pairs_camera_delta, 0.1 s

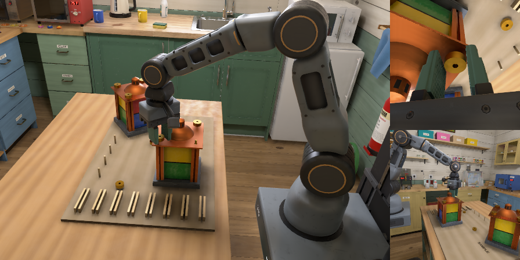R -97 15 878, -5 85 52, -82 26 -51, 28. Base. Camera 649, 5 -85 -52

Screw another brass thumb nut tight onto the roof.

position x=+0 y=+0 z=+0 rotation rx=+0.8 ry=-14.1 rz=-8.5 grip=-28 | base forward=+0 left=+0 turn_left=+0.0
